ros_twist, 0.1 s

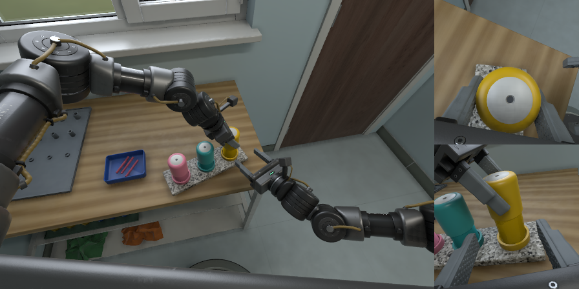R 495 -73 106, 76 62 -22, 63 -78 0, 70. L 568 -17 116, 23 -47 -86, -90 -44 0, 58. Base. Camera 123 5 691, 58 4 -81, 6 -100 0

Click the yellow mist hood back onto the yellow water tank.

right_twist: {linear: {x: 0.000, y: 0.000, z: 0.000}, angular: {x: 0.00, y: 0.00, z: 0.00}}
right_gripper: {position: 0.070}
left_twist: {linear: {x: 0.002, y: -0.003, z: -0.069}, angular: {x: 0.00, y: 0.00, z: 0.00}}
left_gripper: {position: 0.048}
cmd_vel: {linear: {x: 0.000, y: 0.000}, angular: {z: 0.00}}
